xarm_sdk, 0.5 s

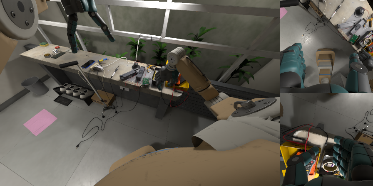R 492 -433 107, 17 -7 -98, 46 89 1, 50, tips 0 -40 180, 43 36 183, 14 36 183, -14 36 183, -43 36 183. L 660 -33 434, 1 0 -100, 0 -100 0, 156, tips 0 97 180, 43 -93 183, 14 -93 183, -14 -93 183, -43 -93 183. Camera 100 -37 634, 57 -26 -78, -42 -91 0
right.set_servo_cartesian([491.6, -433.1, 107.5, 179.4, 10.5, 152.2])
right.set_gripper_position(270)
right.move_thumb(0.0, -39.9, 180.1)
right.move_index(42.7, 35.6, 183.3)
right.move_middle(14.2, 35.6, 183.3)
right.move_ring(-14.2, 35.6, 183.3)
right.move_little(-42.7, 35.6, 183.3)
left.set_servo_cartesian([660.3, -32.7, 434.4, 179.9, -0.5, 0.1])
left.set_gripper_position(850)
left.move_thumb(0.0, 96.6, 180.2)
left.move_index(42.7, -93.4, 183.4)
left.move_middle(14.2, -93.4, 183.4)
left.move_ring(-14.2, -93.4, 183.4)
left.move_little(-42.7, -93.4, 183.4)

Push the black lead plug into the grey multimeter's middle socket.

right.set_servo_cartesian([503.8, -438.0, 54.0, 180.3, -0.2, 157.8])
right.set_gripper_position(210)
right.move_thumb(0.0, -31.9, 179.6)
right.move_index(42.7, 30.7, 183.3)
right.move_middle(14.2, 30.7, 183.3)
right.move_ring(-14.2, 30.7, 183.3)
right.move_little(-42.7, 30.7, 183.3)
left.set_servo_cartesian([661.0, -32.9, 433.9, 179.8, -0.5, 0.1])
